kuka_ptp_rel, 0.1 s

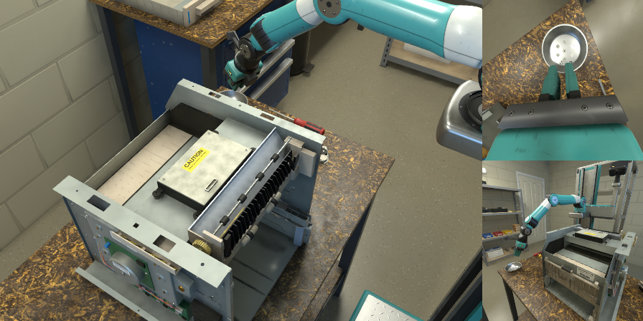R joints 8 83 57 5 14 9, 880 -216 125, 42 -14 -90, -33 -94 -1, 13. Torso joints 903. Camera 278 664 941, 38 -57 -73, -83 -55 0

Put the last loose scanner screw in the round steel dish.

PTP_REL {A1 0.34, A2 -3.51, A3 3.27, A4 -0.86, A5 2.26, A6 0.09}
GRIP(52.5)
